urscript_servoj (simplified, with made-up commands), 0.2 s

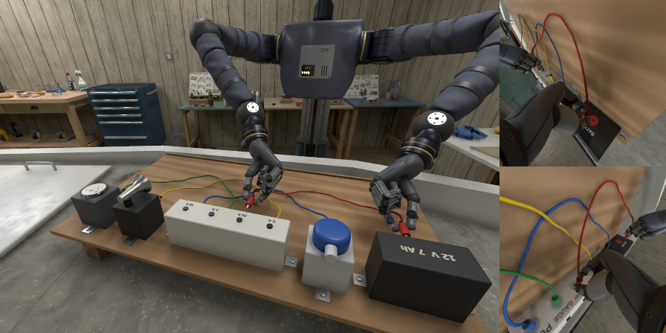R joints 100 17 -134 86 29 -19 -1, 678 -50 65, 85 -14 -50, -10 90 -43, 3, tips 16 33 125, 17 58 126, 6 46 63, -10 43 56, -22 42 51. L joints 102 45 -136 93 27 -11 -13, 663 253 65, 84 22 -50, 1 91 42, 3, tips 15 -33 125, 16 -57 126, 7 -45 63, -10 -43 56, -22 -42 51. Torso joints 856. Camera 1083 103 374, -82 -33 -46, -36 93 -2
right: servoj([1.7368, 0.3054, -2.3323, 1.4950, 0.5115, -0.3280, -0.0144])
right: rq_move(247)
right: set_thumb([0.016, 0.033, 0.125])
right: set_index([0.017, 0.058, 0.126])
right: set_middle([0.006, 0.046, 0.063])
right: set_ring([-0.010, 0.043, 0.056])
right: set_little([-0.022, 0.042, 0.051])
left: servoj([1.7738, 0.7839, -2.3757, 1.6253, 0.4671, -0.1848, -0.2291])
left: rq_move(247)
left: set_thumb([0.015, -0.033, 0.125])
left: set_index([0.016, -0.057, 0.126])
left: set_middle([0.007, -0.045, 0.063])
left: set_ring([-0.010, -0.043, 0.056])
left: set_little([-0.022, -0.042, 0.051])
set_torso([0.856])

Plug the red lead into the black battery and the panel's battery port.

right: servoj([1.7328, 0.2808, -2.3402, 1.4628, 0.5280, -0.3065, -0.0184])
right: rq_move(255)
right: set_thumb([0.018, 0.047, 0.120])
right: set_index([0.019, 0.044, 0.120])
right: set_middle([0.006, 0.045, 0.063])
right: set_little([-0.022, 0.042, 0.050])
left: servoj([1.7818, 0.7612, -2.4026, 1.5881, 0.4870, -0.1426, -0.2304])
left: rq_move(255)
left: set_thumb([0.017, -0.042, 0.123])
left: set_index([0.018, -0.047, 0.123])
left: set_middle([0.007, -0.045, 0.062])
left: set_little([-0.021, -0.042, 0.052])
